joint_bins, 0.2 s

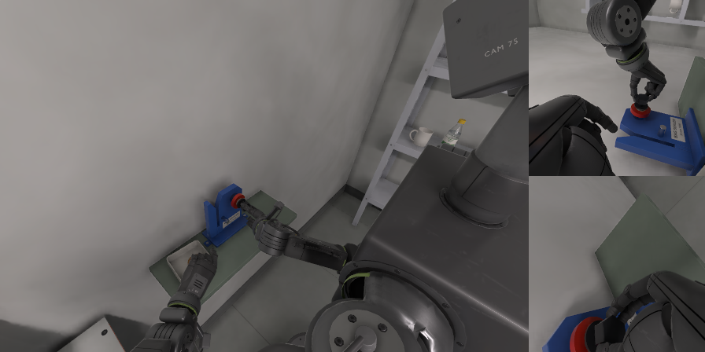R joints 1 -2 -39 107 -56 -79 -162, 493 -82 140, 100 -5 0, -3 -62 -79, 23, tips 12 21 104, 20 56 105, 5 57 105, -9 36 47, -18 35 43. L joints 73 67 -124 117 -109 -34 132, 427 144 144, 70 -42 -58, 0 81 -58, 44, tips 13 0 105, 13 -78 106, 5 -37 62, -9 -34 56, -18 -33 50. Torso joints 792. Base. Camera 115 325 715, 48 -62 -62, -75 -66 7

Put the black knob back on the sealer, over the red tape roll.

131 130 126 128 131 125 130 26 128 128 128 128 128 128 128 128 128 128 128 128 128 128 128 128 128 128 128 128 128 129 140 128 128 128 128 128 128 128 128 128 128 128 128 128 128 128 128 128 128 128
